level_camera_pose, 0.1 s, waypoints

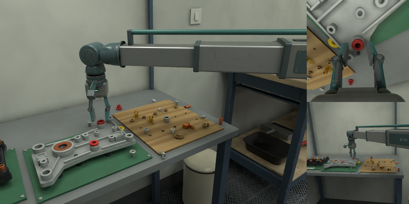R -198 385 794, 0 100 0, -100 0 -6, 38. Base. Camera 464, -1 38 92, 100 1 0
R451596448500600500400500494038 B500500500

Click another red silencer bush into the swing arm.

hold
